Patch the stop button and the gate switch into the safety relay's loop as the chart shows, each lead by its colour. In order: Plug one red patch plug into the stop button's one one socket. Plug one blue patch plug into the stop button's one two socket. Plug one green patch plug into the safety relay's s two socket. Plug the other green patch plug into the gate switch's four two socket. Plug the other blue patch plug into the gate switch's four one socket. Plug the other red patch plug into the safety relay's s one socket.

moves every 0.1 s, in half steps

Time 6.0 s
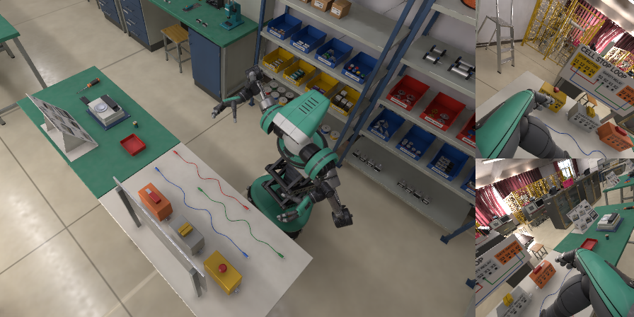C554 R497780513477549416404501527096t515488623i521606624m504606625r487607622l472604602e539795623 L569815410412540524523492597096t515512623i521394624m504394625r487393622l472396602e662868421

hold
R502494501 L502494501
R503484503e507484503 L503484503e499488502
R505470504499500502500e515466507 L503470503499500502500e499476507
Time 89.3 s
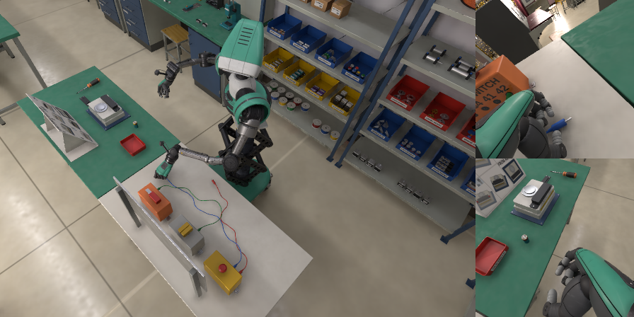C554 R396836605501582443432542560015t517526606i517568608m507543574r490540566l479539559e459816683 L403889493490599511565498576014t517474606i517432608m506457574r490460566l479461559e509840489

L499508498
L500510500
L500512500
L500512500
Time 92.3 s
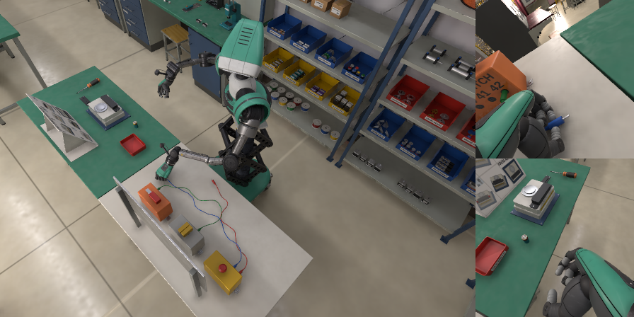C554 R396836605501582443432542560015t517526606i517568608m507543574r490540566l479539559e459816683 L403892492490599511565499576002t517467607i518442608m506457574r490460566l479461559e509840490

Lt502491495i502508495m500500497r500500498l500500498
Lt502485490i503514490r500500497
Lt502483490i503516490m500500497l501500497
Lt502483491i503516491m500500497r500500497
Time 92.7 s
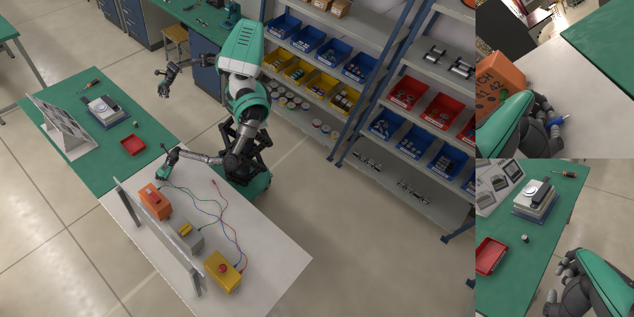C554 R396836605501582443432542560015t517526606i517568608m507543574r490540566l479539559e459816683 L403893492490599511565498576000t518465605i519443606m506457572r490460563l478461557e509841490

Li503516491m500500497r500500497l501499498
Lm500500497l501499498
Lm500500497r500500497l500500498
Lm500500497l500500498
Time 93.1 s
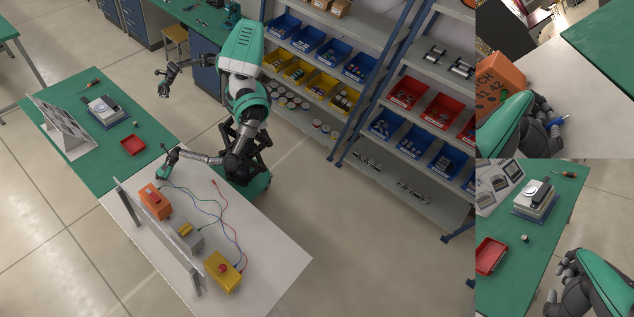C554 R396836605501582443432542560015t517526606i517568608m507543574r490540566l479539559e459816683 L403893492490599511565498576000t517465605i519443607m506457568r490460561l479460555e509840490

hold
Lm500500497r500499498l500499498
hold
hold
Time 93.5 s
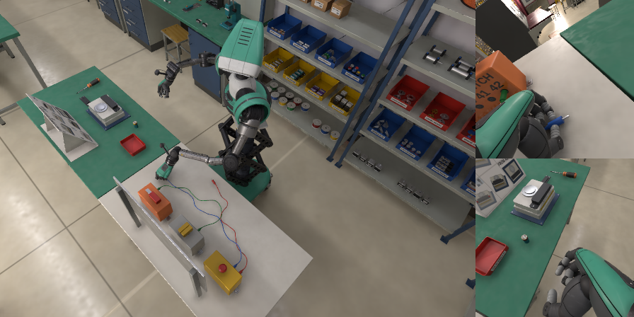C554 R396836605501582443432542560015t517526606i517568608m507543574r490540566l479539559e459816683 L403893492490599511565498576000t517465605i519443607m507456564r491459558l479459552e509840490

L501476497502498499500i504516489m500499498r499499499l500499499
L505452496503494501500
L511444489508478510500
L520454481516460517500m500499500r500499499l500500499
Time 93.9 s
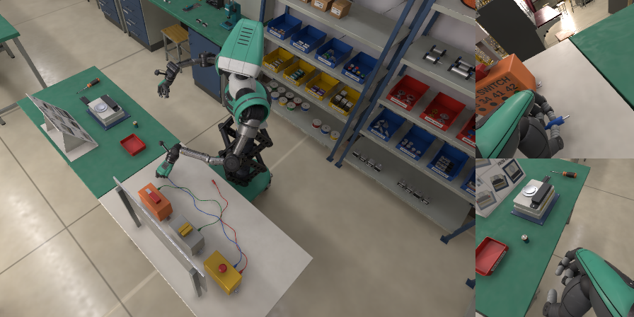C554 R396836605501582443432542560015t517526606i517568608m507543574r490540566l479539559e459816683 L404884491484598514556498583000t517465605i519443607m507455563r490458557l478458552e510840488

L526466474519450520500
L528476474520446518500
L528482474523446515500e522512511
L528484474525444509500e513510512
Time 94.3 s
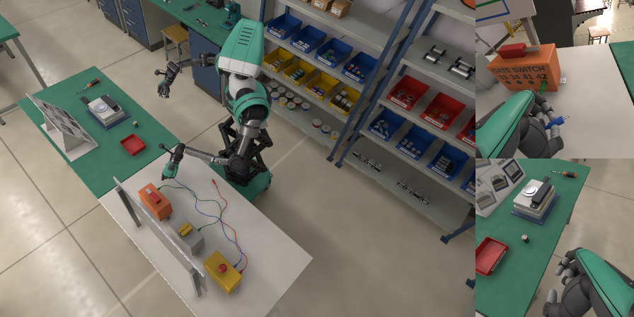C554 R396836605501582443432542560015t517526606i517568608m507543574r490540566l479539559e459815683 L410878486465592519522488597000t517465605i519443607m507455563r490458556l478458551e517844490

L528486474527444504500
L528490474528446500500
L528494474528446495500
L526496474529446493500
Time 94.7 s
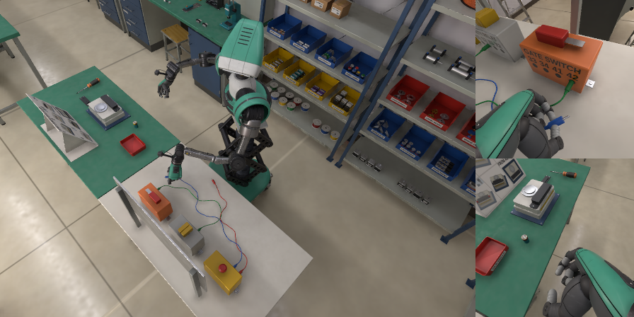C554 R396836605501582443432542560015t517526606i517568608m507543574r490540566l479539559e459815683 L415876480456587522482468593000t517464605i519443607m507455563r490458556l478458551e517846494

L526500474532448489500
L528504474534450489500
L528506474535450490500e483500511
L522510470534452493500
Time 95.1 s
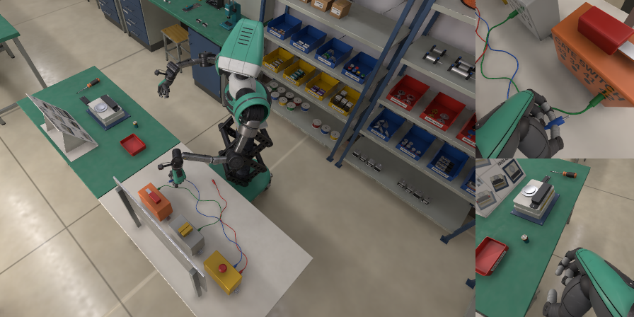C554 R396836605501582443432542560015t517526606i517568608m507543574r490540566l479539559e459815683 L421877474452583527449448569000t517464605i519443607m507455563r490458556l478458551e513846498

L499520455526462494500
L473528444518474497500
L460522449510486498500
L466512462
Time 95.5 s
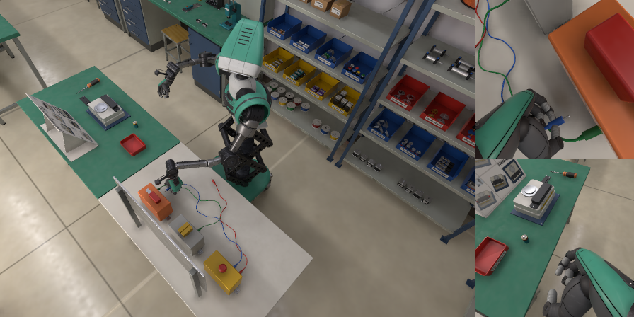C554 R396836605501582443432542560015t517526606i517568608m507543574r490540566l479539559e459816683 L416881464448581528437442552000t517464605i519443607m507455563r490458556l478458551e504843497

L479504478
hold
hold
hold
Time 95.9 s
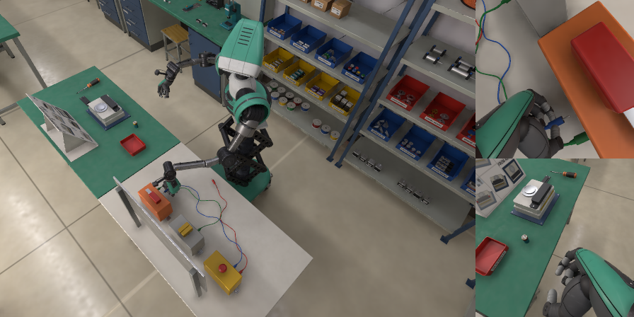C554 R396836605501582443432542560015t517526606i517568608m507543574r490540566l479539559e459816683 L414882462448581528438442553000t517464605i519443607m507455563r490458556l478458551e501840496

L499498498
L499498496
L495496493498500501500
L494496491
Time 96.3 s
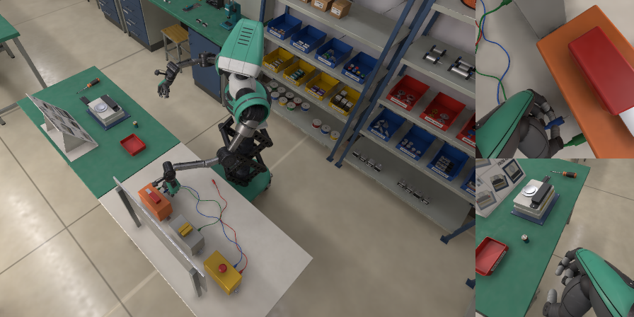C554 R396836605501582443432542560015t517526606i517568608m507543574r490540566l479539559e459816683 L414881461448581527438442553000t517464605i519443607m507455563r490458556l478458551e501840496

L494496491497500503500
L496496491
L496496491
L494496491498500501500
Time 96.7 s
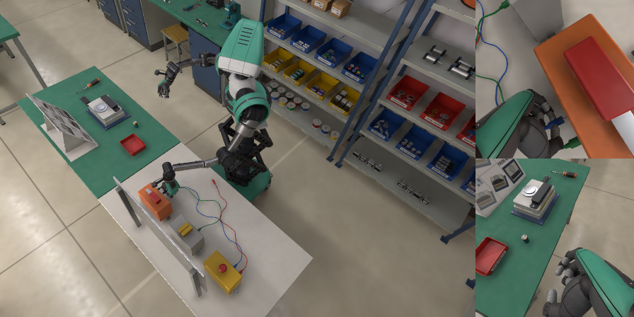C554 R396836605501582443432542560015t517526606i517568608m507543574r490540566l479539559e459816683 L413880459447581526438442554000t517464605i519443607m507455563r490458556l478458551e500839495

L493498494
L493498494
L493500494
L493500494
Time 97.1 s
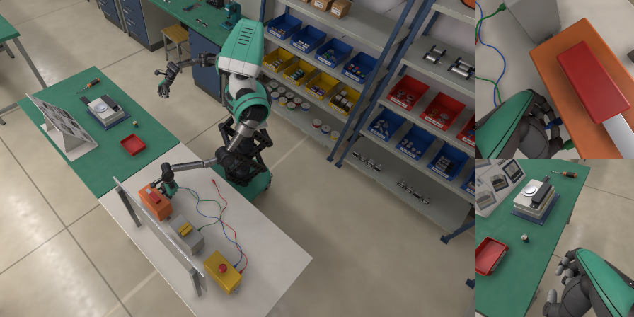C554 R396836605501582443432542560015t517526606i517568608m507543574r490540566l479539559e459816683 L411880457447581526438443554000t517464605i519443607m507455563r490458556l478458551e499838495

L493498494
hold
L497498497
hold
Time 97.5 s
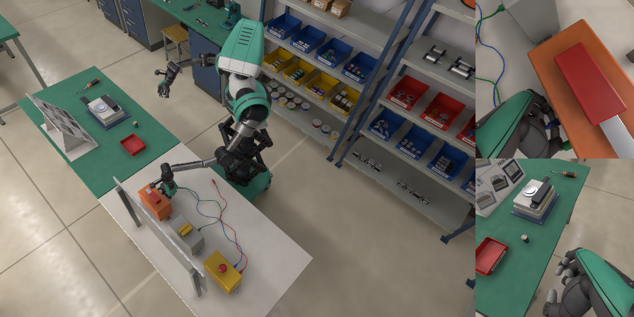C554 R396836605501582443432542560015t517526606i517568608m507543574r490540566l479539559e459816683 L411880457447581526438443554000t517464605i519443607m507455563r490458556l478458551e498838494

hold
L493498494
L489498489
L489498487
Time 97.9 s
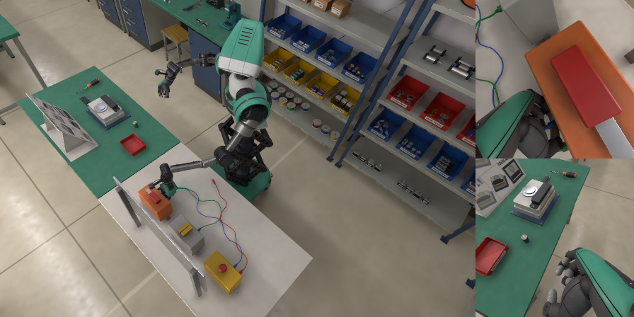C554 R396836605501582443432542560015t517526606i517568608m507543574r490540566l479539559e459816683 L410880456447581526438443554000t517464605i519443607m507455563r490458556l478458551e497837494

L489498487
L486498486
L483498485
hold
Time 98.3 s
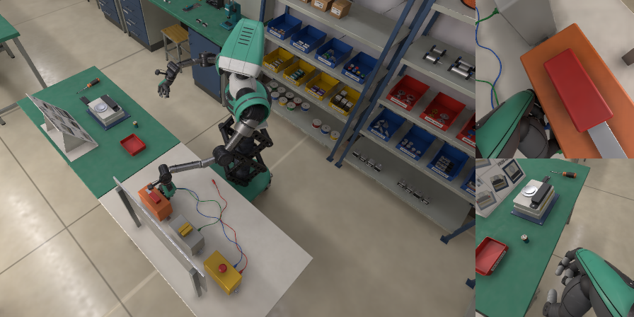C554 R396836606501582443432542560015t517526606i517568608m507543574r490540566l479539559e459816683 L409880455447581526438443554000t515464605i519443607m507455563r490458556l478458551e495835494

hold
hold
L493498494
L497498499
L501498502
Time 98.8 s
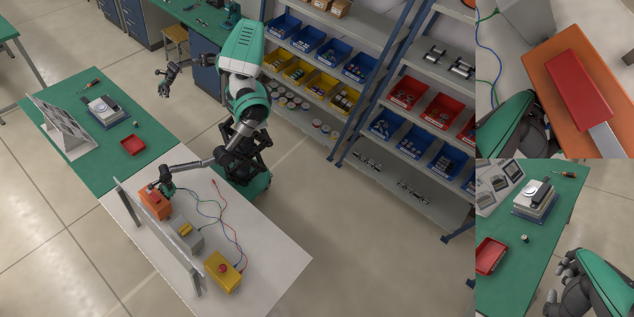C554 R396836606501582443432542560015t517526606i517568608m507543574r490540566l479539559e459816683 L409880455447581525438443554000t515464605i519443607m507455563r490458556l478458551e496836494

L501498504
L501498504
hold
hold
hold
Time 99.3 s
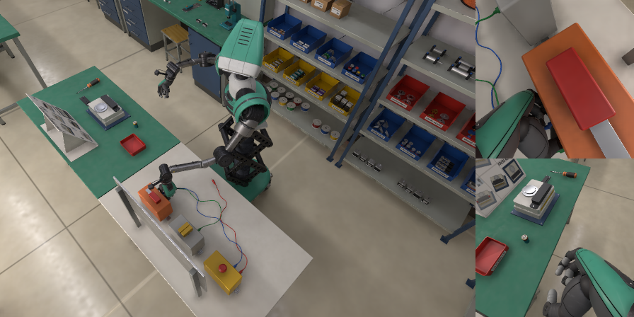C554 R396836605501582443432542560015t517526606i517568608m507543574r490540566l479539559e459816683 L409880455447581526439442554000t517464605i519443607m507455563r490458556l478458551e497836494

L501498504
Lt504484492i504517488r500499499
hold
hold
Lt501492496i502509494
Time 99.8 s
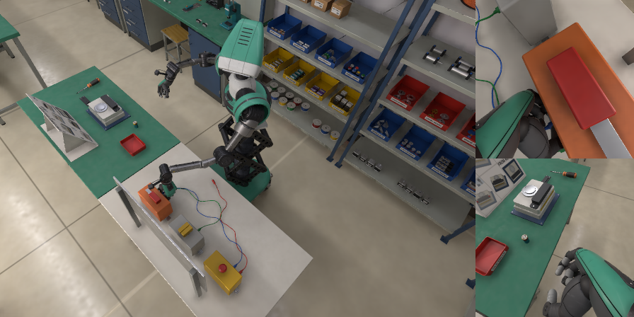C554 R396836605501582443432542560015t517526606i517568608m507543574r490540566l479539559e459816683 L409880455447581526439442554000t518464605i519443607m507455563r490457556l478458551e497836494

Lt499500500i500501500r500501500
L500500500t500501500i500499500
L503496501t500502500i500499500
L515478505t500502500i500499500
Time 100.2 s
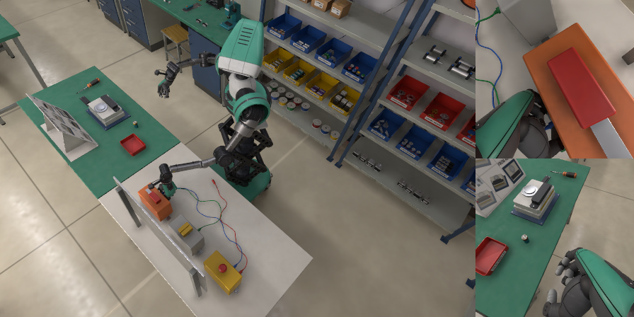C554 R396836605501582443432542560015t517526606i517568608m507543574r490540566l479539559e459816683 L410880456447581526439443554003t518466606i518441608m507455563r490458556l478458551e497836494

L532460511t500503501i500498499
L555444524494506502500t500508501i499491499m500501504r500502502l501502502
L576442534487512501500t500506500m500502507r500501506l501502505e576538496
L582460534475526503500i499494501m500502507r500501505l500501504e597536489
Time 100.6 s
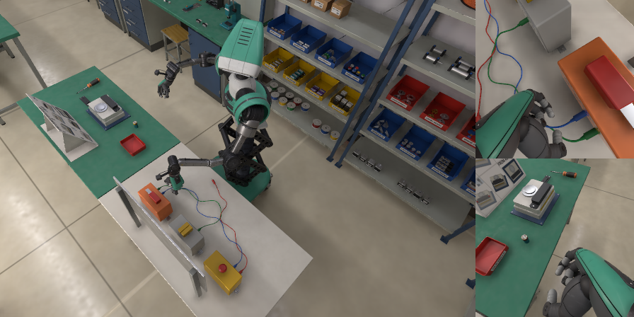C554 R396836605501582443432542560015t517526606i517568608m507543574r490540566l479539559e459816683 L420870461447582524441445559013t518473607i518434607m507456566r490459558l479460552e507842494

L578484529465538505500m500501507l500501503
L575496526459544510500t500501500r500499504l500499503
L574500524458544513500m500499503l500500503
L574502524459544512500
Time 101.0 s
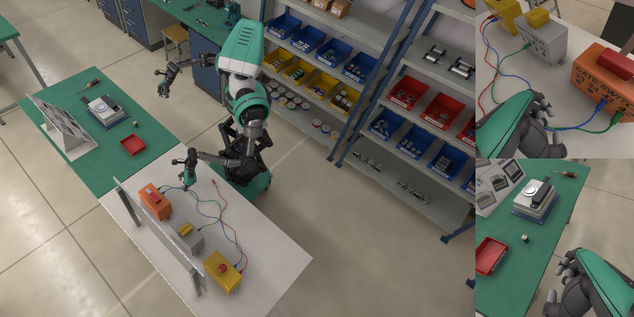C554 R396836605501582443432542560015t517526606i517568608m507543574r490540566l479539559e459816683 L438868467448584514470466589015t518474606i517432608m507457573r490459564l478460557e533847492

L574502524459546512500m500500501r500500502l500500502e643474482
L572504525462548513500e645454481
L572506523463548510500r500501501l501500501e638438484
L569508522465550505500r500501501e624426487
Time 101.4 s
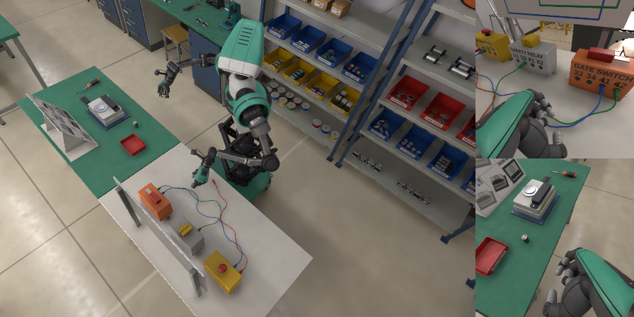C554 R396836605501582443432542560015t517526606i517568608m507543574r490540566l479539559e459816683 L451869472446584510501489599015t518474606i517432608m507457574r490459565l478460559e563838489

L567510523466552501500l501501501e607416488
L565512524469552493500e587410485
L563514522471552486500e565408479
L558514520475552480500e544408470
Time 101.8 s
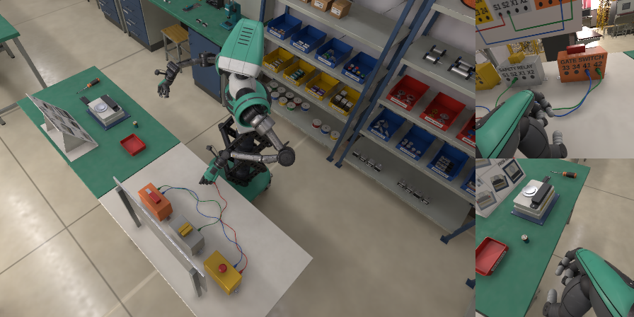C554 R396836605501582443432542560015t517526606i517568608m507543574r490540566l479539559e459815683 L465872478454588509539510592015t518474606i517432608m507457574r490460566l479461560e582820486

L554516522481552473500e531422475
L550514519486550469500e523440489
L548516518489550468500e517452493
L543526517494548468500e505460485
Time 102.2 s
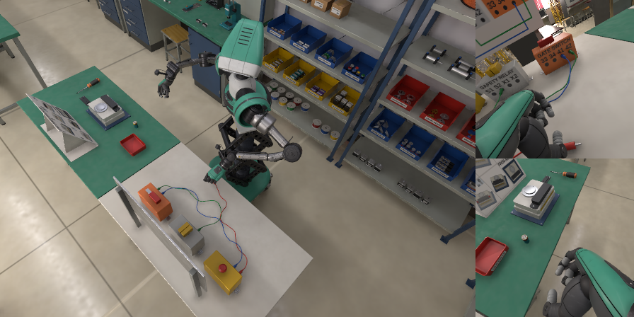C554 R396836605501582443432542560015t517526606i517568608m507543574r490540566l479539559e459815683 L478877483481597512575507566015t518474606i517432608m507457574r490460566l479461560e588806482

L538538515497540471500e496478484
L524548507499524481500e495508498
L510548503499510492500e498530512
L503530501e499526513
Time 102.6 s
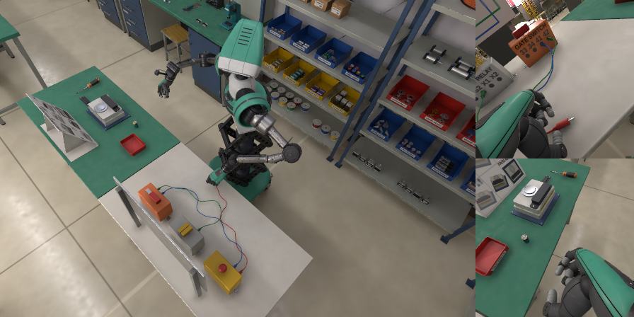C554 R396836605501582443432542560015t517526606i517568608m507543574r490540566l479539559e459816683 L483886485494599512584498554015t518474606i517432608m507457574r490460566l479461560e587806482

L501510502e498512507
Le500500500
hold
hold
hold
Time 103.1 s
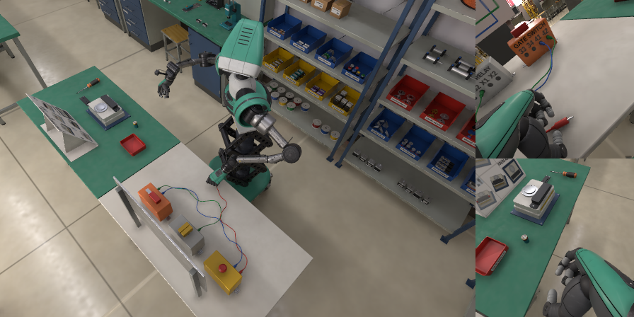C554 R396836605501582443432542560015t517526606i517568608m507543574r490540566l479539559e459816683 L483887485494599512584499554015t518474606i517432608m507457574r490460566l479461560e587807482

L498502501e500508504
L496504500e500516511
L496506500e501518513
L496506500502500499500e499516509
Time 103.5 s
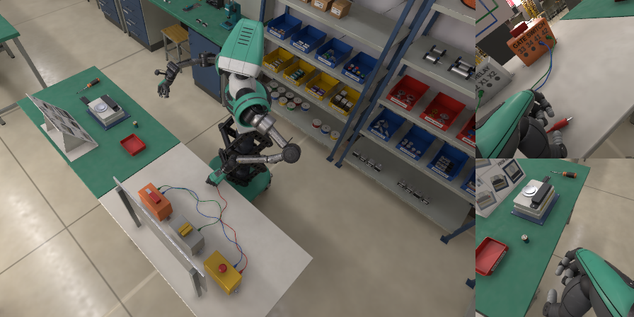C554 R396836605501582443432542560015t517526606i517568608m507543574r490540566l479539559e459815683 L483887485494599512584499554015t518474606i517432608m507457574r490460566l479461560e587810484

L496506500e498514505
L496506500
L498508501
L500510500
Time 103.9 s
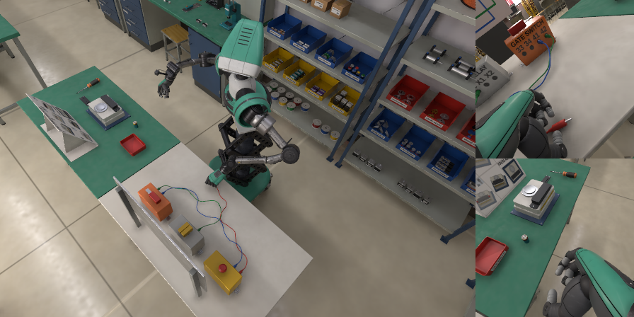C554 R396836605501582443432542560015t517526606i517568608m507543574r490540566l479539559e459816683 L482889485494599513584498554015t518474606i517432608m507457574r490460566l479461560e586812485

L500510500
L500510500
L500510500
L500510500
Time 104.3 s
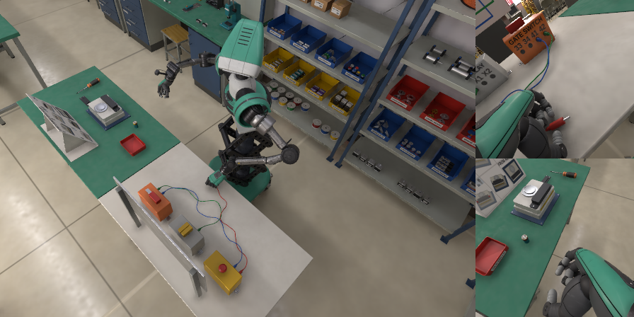C554 R396836605501582443432542560015t517526606i517568608m507543574r490540566l479539559e459816683 L482891485494599513584498554015t518474606i517432608m507457574r490460566l479461560e586813485

L500512500
L500512500
L500510500
L500498500i500499500
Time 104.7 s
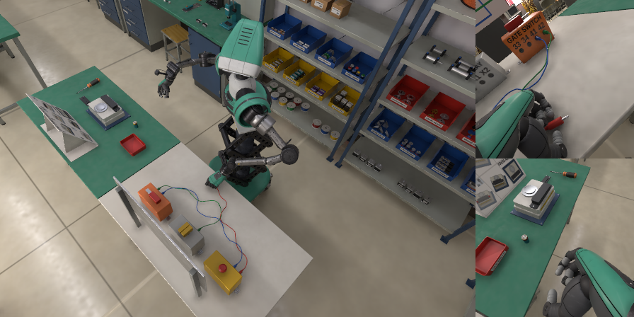C554 R396836605501582443432542560015t517526606i517568608m507543574r490540566l479539559e459816683 L481893485494599513584498554014t518474606i517433607m507457574r490460566l479461560e586814485

hold
hold
hold
hold
hold
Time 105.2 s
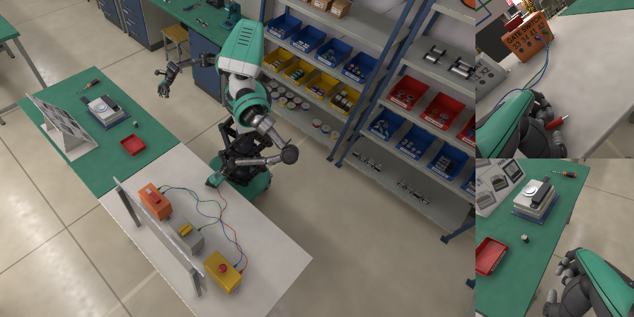C554 R396836605501582443432542560015t517526606i517568608m507543574r490540566l479539559e459816683 L482893485494599513584498554015t518474606i517432607m507457574r490460566l479461560e586814485

L502500499
L500502500
L500502500
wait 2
Lt500495500i500504501
hold
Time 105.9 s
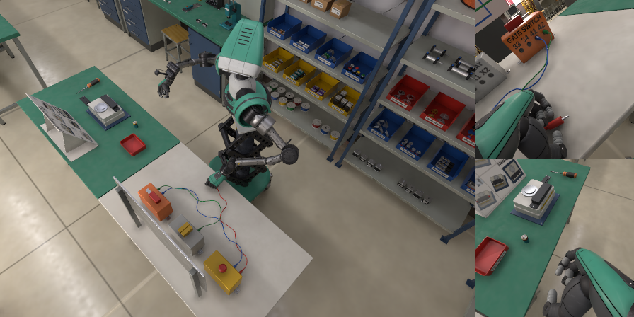C554 R396836605501582443432542560015t517526606i517568608m507543574r490540566l479539559e459816683 L482893485494599513584498554014t518474606i517433607m507457574r490460566l479461560e586814485

hold
Li501505500
Lt500499500i501505500
Lt500499500
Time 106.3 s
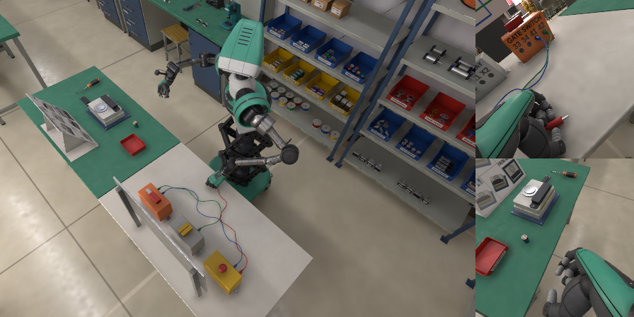C554 R396836605501582443432542560015t517526606i517568608m507543574r490540566l479539559e459816683 L482893485494599513584498554007t518469606i518437608m507457574r490460566l479461560e586814485

Lt500497500i500504500
Lt500497500i500504500
Lt500496500i500504500
Lt500498499i500502499
